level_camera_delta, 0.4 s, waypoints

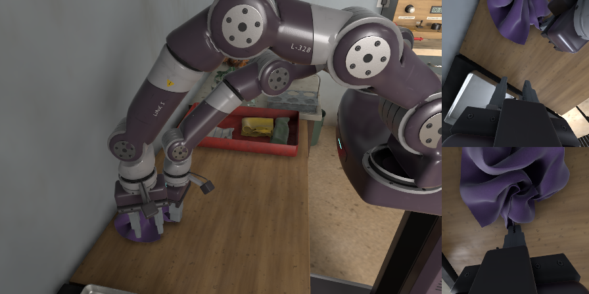R -131 614 604, -10 99 -3, 23 6 97, 3. L -162 504 461, 0 100 1, 97 0 23, 35. Base. Camera 1419, -1 55 84, 100 2 0

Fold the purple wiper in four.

R513476505499483501498 L500500500 B500500500
